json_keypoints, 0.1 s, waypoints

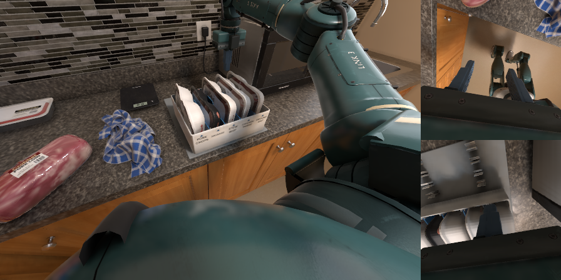R 595 -385 1074, 0 0 -100, -6 -100 0, 0. L 298 258 1183, 1 0 -100, 0 -100 0, 59. Base. Head -29 49. Camera 98 -38 1308, 58 -32 -75, -48 -88 0
{"right": {"points": [595.1, -384.5, 1194.0, 596.0, -374.6, 1074.0, 594.8, -394.5, 1074.0]}, "left": {"points": [296.9, 258.9, 1302.6, 297.9, 218.7, 1182.7, 298.2, 298.1, 1182.4]}, "base": [0.0, 0.0, 0.000], "head": [-0.499, 0.851]}

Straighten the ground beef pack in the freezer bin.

{"right": {"points": [590.9, -384.8, 1155.5, 593.0, -375.1, 1035.5, 591.8, -395.1, 1035.6]}, "left": {"points": [297.6, 259.2, 1302.5, 298.2, 218.9, 1182.7, 299.0, 298.3, 1182.3]}, "base": [0.5, -0.1, 0.000], "head": [-0.488, 0.846]}
